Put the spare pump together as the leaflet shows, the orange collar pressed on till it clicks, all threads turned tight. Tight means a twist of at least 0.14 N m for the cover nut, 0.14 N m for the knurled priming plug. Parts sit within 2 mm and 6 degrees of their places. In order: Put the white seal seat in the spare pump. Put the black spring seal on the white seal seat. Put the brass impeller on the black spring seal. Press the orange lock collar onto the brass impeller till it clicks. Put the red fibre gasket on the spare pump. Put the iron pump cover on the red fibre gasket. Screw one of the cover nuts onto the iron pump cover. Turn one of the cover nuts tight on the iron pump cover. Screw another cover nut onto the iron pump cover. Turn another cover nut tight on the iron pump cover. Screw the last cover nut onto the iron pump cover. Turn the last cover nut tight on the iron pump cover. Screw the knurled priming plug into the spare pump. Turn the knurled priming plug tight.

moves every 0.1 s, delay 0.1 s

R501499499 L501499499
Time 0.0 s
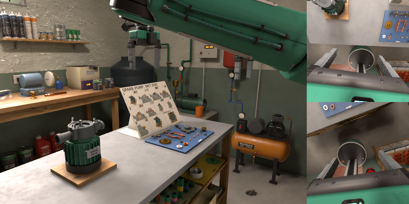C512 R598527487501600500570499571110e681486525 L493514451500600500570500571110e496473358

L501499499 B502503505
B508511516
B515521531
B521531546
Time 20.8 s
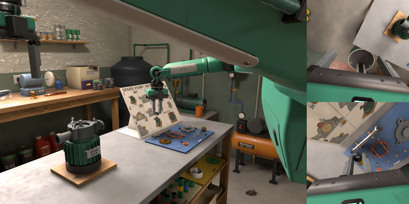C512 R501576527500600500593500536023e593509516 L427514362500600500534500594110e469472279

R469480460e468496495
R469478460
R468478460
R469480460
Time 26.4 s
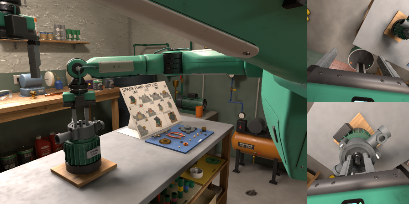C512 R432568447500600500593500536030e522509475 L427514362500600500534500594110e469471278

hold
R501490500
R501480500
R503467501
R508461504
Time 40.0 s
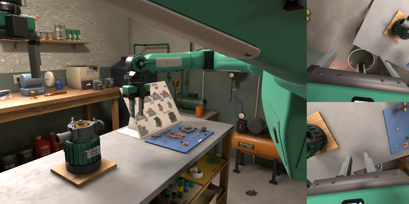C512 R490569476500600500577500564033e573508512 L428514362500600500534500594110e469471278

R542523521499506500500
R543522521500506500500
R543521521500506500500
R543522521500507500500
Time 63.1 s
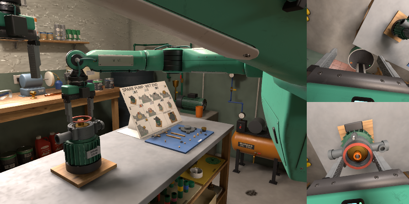C512 R432561447500600502560499580079e521507475 L427514362500600500534500594110e469471278

R501504500
R501505500
R502505500
R502505500
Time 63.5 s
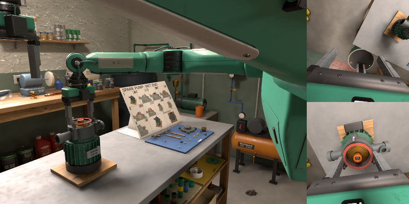C512 R432563447500600502560499580079e521508475 L427514362500600500534500594110e469471278

R501504500500500500510
R501501500500500500507
hold
hold
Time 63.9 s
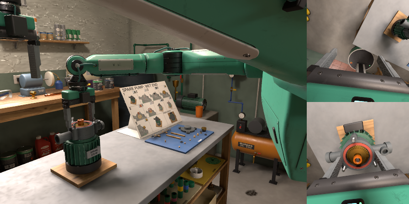C512 R432565447500600502560499580089e521509475 L427514362500600500534500594110e469471278

hold
hold
hold
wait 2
R502491500
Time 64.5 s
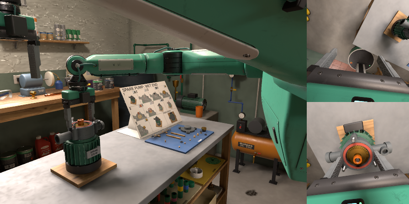C512 R432565447500600502560499580086e521509475 L427514362500600500534500594110e469471278

R502481501
R506469504
R512464509
R523473520e517484521
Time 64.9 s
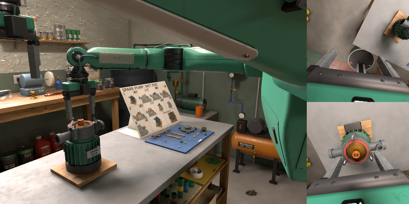C512 R434553449499600502560499580086e523503477 L427514362500600500534500594110e469471278

R535489531500502500500e528493533
R540499537500504500500
R541502537499506500500
R540505536499507499500
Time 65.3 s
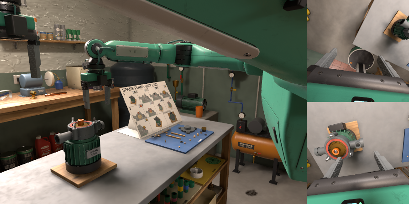C512 R450551463499600502564499576086e539502493 L428514362500600500534500594110e469471278

R540507535500507499465
R539509534500507499500
R540510535500507500500
R539512535500506500500
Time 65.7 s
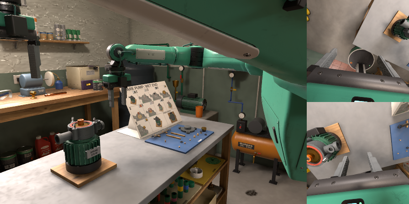C512 R467555478499600502572499569051e557504505 L427514362500600500534500594110e469471278

R538515535499507499500
R538516534499507499500
R538516534500507500500
R537516533500506500500
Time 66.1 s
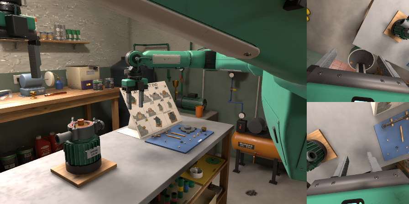C512 R484562494500600501579500562051e575507513 L428514362500600500534500594110e469471278

R538517533500507500500
R537516532500507500500
R537517534500507500500e534501505
R537517534500507500500e535498504
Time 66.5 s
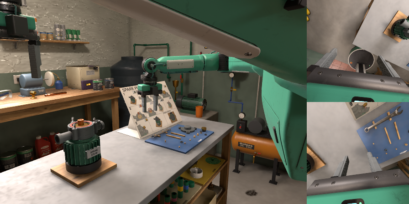C512 R500570508500600501585500553051e593509516 L428514362500600500534500594110e469471278

R537516533500506500500
R538516533500507500500
R537515533500507500500
R538517533500507499500
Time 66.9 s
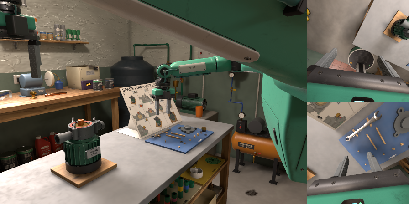C512 R517578523500600500590500544051e609509516 L428514362500600500534500594110e469472279

R537516532500506500500
R537516533500507500500
R536516533500507500500
R537516533500507500500
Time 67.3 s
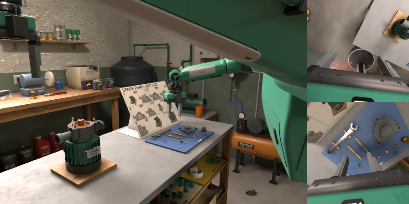C512 R535587540500600500594500534051e621509515 L428514362500600500534500594110e469472279

R537516532500507500500
R534518530501506500500
R529520526501506500500
R520518517500504500500
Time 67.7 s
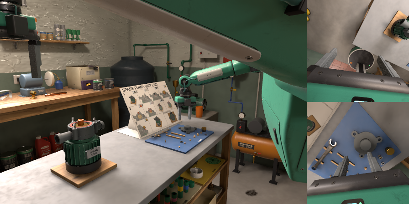C512 R548594551500600500597500525051e628509513 L428514362500600500534500594110e469472279

R512513510500503500500
R505506503
R502501500
hold
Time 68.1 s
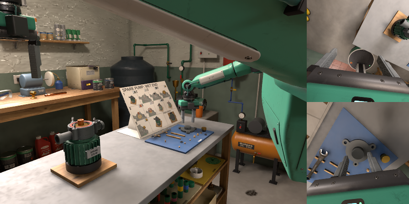C512 R551598554500600500597500523051e628509513 L427514362500600500534500594110e469472279

hold
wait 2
R499498498
hold
R500498498
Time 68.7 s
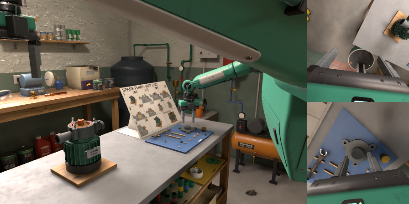C512 R551598554500600500597500523051e628509513 L428514362500600500534500594110e469472279

hold
hold
R501505498
R501512498
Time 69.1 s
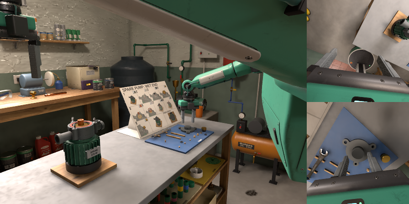C512 R551600554500600500597500523051e627509513 L428514362500600500534500594110e469472279

R501516498
R501516499
R500512499
R501506499
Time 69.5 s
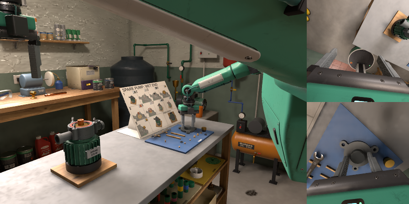C512 R551607554500600500597500523051e625511514 L428514362500600500534500594110e469472279

R501501499
hold
R500499498500500500481
hold
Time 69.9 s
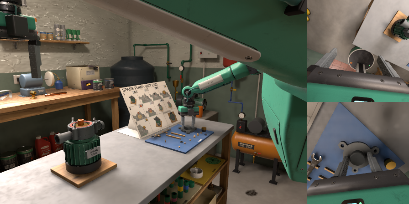C512 R551607554500600500597500523040e625511514 L428514362500600500534500594110e469472279

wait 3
R501499499501500500490
hold
R501499499500500500500
hold
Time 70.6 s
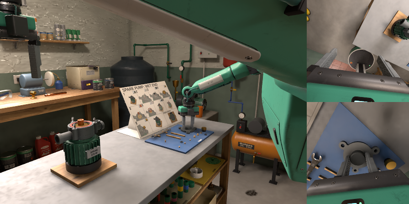C512 R551607554500600500597500523039e625511514 L428514362500600500534500594110e469472279

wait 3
R500490499
R499480498
R493467492
R486459484
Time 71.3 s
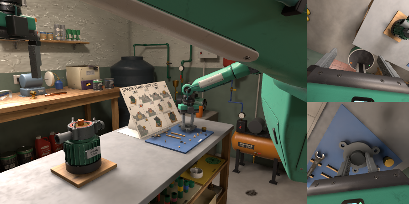C512 R550600553500600500597500523039e627510513 L428514362500600499534500594110e469472279

R475463475e493496502
R467472468e484498504
R462477464e478500505
R463478465
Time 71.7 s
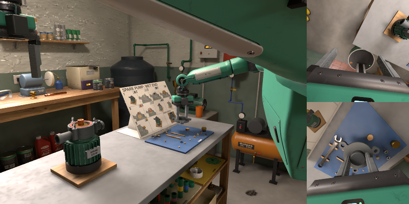C512 R536588540500600500597500523039e623508514 L427514362500600500534500594110e469471278

R464477465
R464477463
R464477463
R463478464
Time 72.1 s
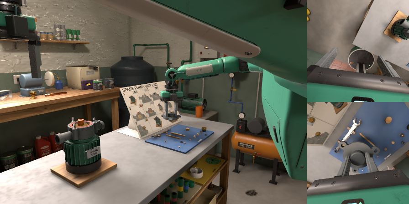C512 R518578524500600500597500523039e612509516 L428514362500600500534500594110e469471278

R463477465
R464478465e461498500
R464477464e460494499
R464477464e458496496
